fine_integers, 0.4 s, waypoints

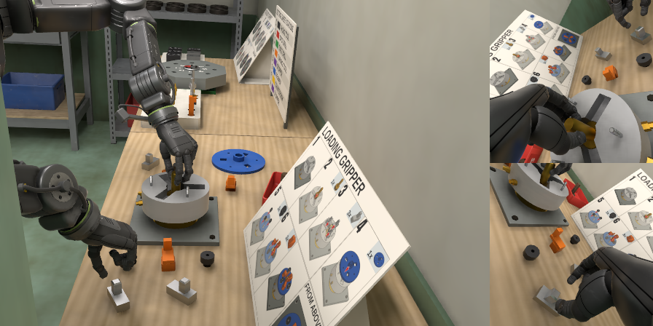R 407 -254 930, 0 0 -100, 88 47 0, 15, tips 13 20 104, 13 59 105, 5 36 62, -9 34 55, -18 33 50. L 493 5 970, 5 0 -100, -64 77 -3, 12, tips 14 -26 104, 20 -52 105, 5 -51 104, -8 -36 47, -18 -35 43. Base. Camera 538 -916 1447, 10 90 -43, 99 -7 7
40665,-25427,92991,16152,26942,-28,1470,1286,2029,10439,1267,5903,10509,489,3616,6188,-861,3399,5519,-1757,3302,4980,49322,467,96952,-10547,29121,-199,1241,1374,-2611,10435,2038,-5166,10512,475,-5059,10443,-819,-3622,4656,-1835,-3480,4258,0,0,0

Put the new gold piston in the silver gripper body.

40674,-25416,92977,16150,26938,-38,1424,1300,2020,10441,1244,5877,10506,479,3634,6219,-864,3397,5513,-1727,3305,4998,49319,459,96940,-10555,29117,-201,2651,1349,-1786,10444,2094,-6007,10526,470,-5972,10506,-829,-3594,4669,-1835,-3480,4358,10,0,0
